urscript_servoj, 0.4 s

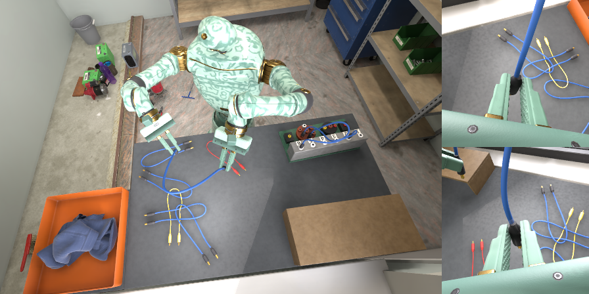R joints 115 21 -61 70 -112 87 -29, 649 -25 346, 44 65 -62, 83 -56 0, 14. L joints 128 29 -78 74 -132 105 2, 663 164 347, 64 -11 -76, -18 -98 -1, 14. Torso joints 234. Base. Camera 918 273 1028, -42 -19 -89, -28 96 -7
servoj([2.0107, 0.3595, -1.0707, 1.2154, -1.9618, 1.5266, -0.5036]) # right
rq_move(222) # right
servoj([2.2406, 0.4995, -1.3666, 1.2871, -2.2953, 1.8306, 0.0403]) # left
rq_move(222) # left
set_torso([0.234])
set_base([0.000, 0.000, 0.0000])

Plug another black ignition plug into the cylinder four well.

servoj([1.8236, 0.3137, -0.9438, 1.3496, -2.0339, 1.1772, -0.3068]) # right
rq_move(254) # right
servoj([2.0900, 0.6492, -1.2498, 1.4053, -2.3790, 1.5048, 0.1269]) # left
rq_move(255) # left
set_base([0.000, 0.000, -0.0002])
